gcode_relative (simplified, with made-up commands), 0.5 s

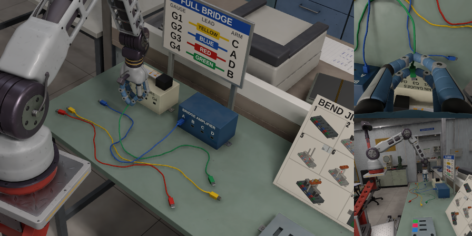R 698 20 112, 0 0 -100, 5 100 0, 0, tips 19 -4 148, 18 7 148, -18 11 146, -18 -13 146. Base. Camera -463 -612 1141, 71 28 -64, 42 -91 6

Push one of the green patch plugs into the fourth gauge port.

G91 G1 X19.8 Y-15.2 Z-48.7 A0.0 B0.1 C-14.9 S0.1
